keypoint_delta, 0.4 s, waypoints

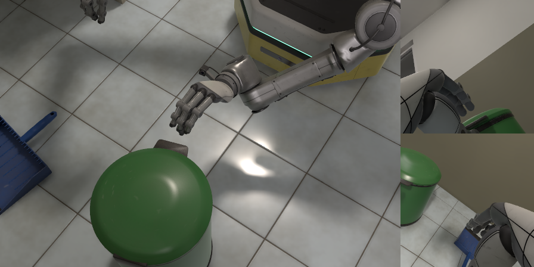R -204 769 758, 0 100 0, -57 0 -82, 104, tips 9 -10 133, 25 112 135, 7 113 135, -11 113 131. L -64 911 513, -56 29 -78, 16 96 23, 30, tips 15 -27 134, 25 -73 136, 6 -74 135, -11 -74 131. Camera 1264, -2 88 48, 100 2 0

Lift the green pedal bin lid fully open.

R500500500 L500503498498499499498490499t500500500
